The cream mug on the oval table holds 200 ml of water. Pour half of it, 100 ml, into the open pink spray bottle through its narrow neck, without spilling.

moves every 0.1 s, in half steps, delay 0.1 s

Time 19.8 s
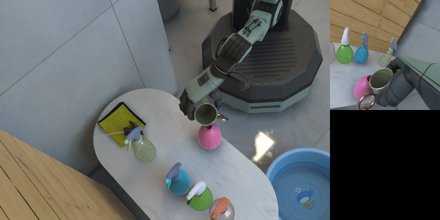C562 R498757379503599484403499476070t519513649i527601650m505602650r484598645e559740468

hold
R500496500502500501500
R500496500502500501500
R501496498502500501500
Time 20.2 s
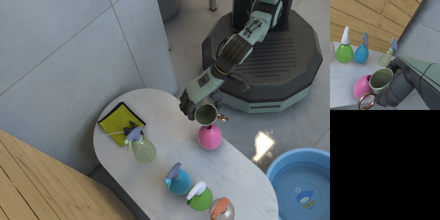C562 R498757379502599487403499476070t519513649i527601650m505602650r484598645e559740466

R501496498502500501500
R500496500502500501500
R500496500504500501500
hold
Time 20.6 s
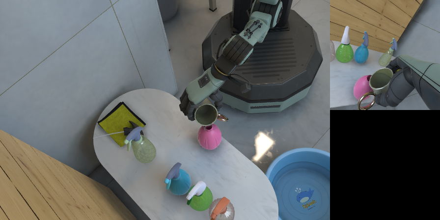C562 R498757378502599488403499476070t519513649i527601650m505602650r484598645e559740466

R500496500
R500496500502500501500
R500496500504500501500
hold
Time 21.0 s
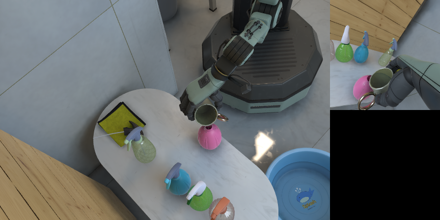C562 R498756378501599490403499476070t519513649i527601650m505602650r484598645e558739464

R502496501502500501500
R502496501502500501500
R501496498502500501500
R501496498504500501500
